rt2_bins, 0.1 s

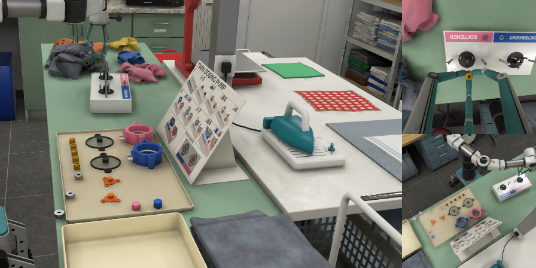R 586 140 155, -1 -1 -100, -70 -72 1, 16, tips 0 -13 200, 12 7 200, -13 7 200. Base. Camera 61 -1924 752, 41 82 -40, 91 -42 7

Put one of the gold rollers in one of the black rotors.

0 128 128 121 128 128 128 254 128 128 128 128 128 128 128 128 128 128 128 128
